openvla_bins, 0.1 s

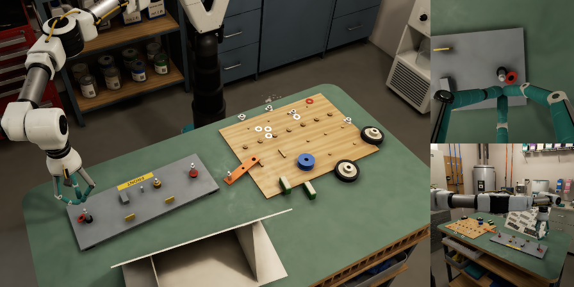R -384 157 1170, 2 69 73, -99 -7 9, 0, tips 0 -6 200, 6 3 200, -5 3 200. Base. Camera 1066, -2 -68 -73

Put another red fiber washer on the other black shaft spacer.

128 129 128 127 133 130 0 128 125 128 130 130 128 126 129 128 128 128 128
